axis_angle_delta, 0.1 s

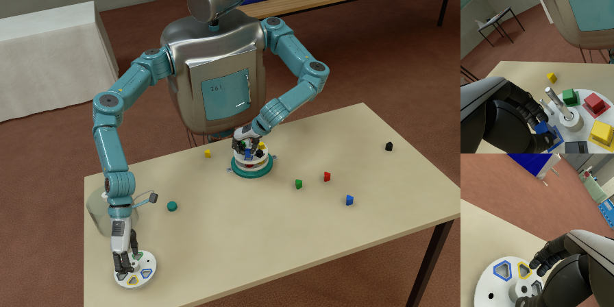R 675 -518 58, 0 0 -100, 86 -51 0, 42, tips 15 18 124, 24 76 125, 7 75 126. L 445 -49 101, -11 8 -99, 58 81 0, 13, tips 15 -33 124, 23 -61 125, 6 -61 125. Base. Camera 1399 -414 941, -74 23 -64, 38 92 -10

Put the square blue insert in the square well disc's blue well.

right position: -0.2 -0.1 -1.2; gripper: 4.3; thumb: 0.0 0.0 0.0; index: 0.0 0.0 0.0; middle: 0.0 0.0 0.0
left position: 0.1 0.0 -0.5; rotation: -0.66 0.26 0.71 0.7; gripper: 0.0; thumb: 0.1 -1.1 -0.3; index: 0.0 0.5 -0.1; middle: 0.0 0.5 -0.2
base: 0.0 0.0 0.0
